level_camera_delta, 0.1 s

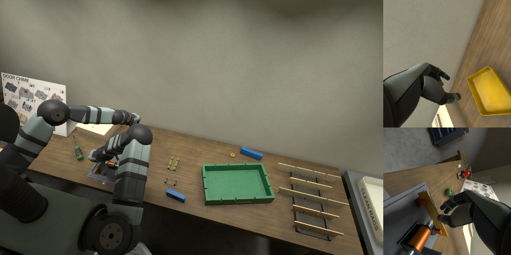R -440 905 597, 1 94 35, -99 -5 16, 10, tips 13 28 104, 20 50 106, 5 50 105, -8 34 55. L -283 824 777, -26 96 14, -45 1 -89, 25, tips 12 -13 105, 13 -65 106, 5 -37 62, -8 -34 55. Base. Camera 972, 3 72 69, 100 -5 0

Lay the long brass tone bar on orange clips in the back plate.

R499500497485504501499t500501500i500500500m500500500r500500500 L500500500500500500499t500500500i500500500m500500500r500500500 B500500500
